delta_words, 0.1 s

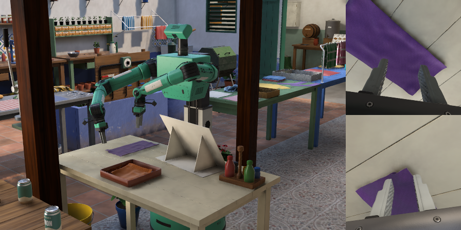R -438 822 2677, 22 96 -20, -40 27 87, 30. L -216 719 2692, -6 100 2, -21 0 -98, 47. Base. Camera 887, 0 24 97, 100 1 0

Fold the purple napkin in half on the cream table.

R left 2 down 5 away 1 tipnear 4 ccw 7 tipright 3 close 1 L right 0 B500500500
